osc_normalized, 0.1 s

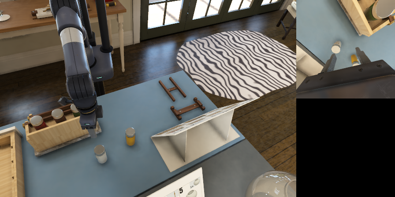R 634 73 194, 0 1 -100, -100 8 0, 64. Base. Camera 1051 166 820, -63 18 -75, 21 98 5

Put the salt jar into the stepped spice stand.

[0.092, 0.045, -0.064, 0.005, 0.000, -0.090, -0.17, 0.000, 0.000, 0.000]
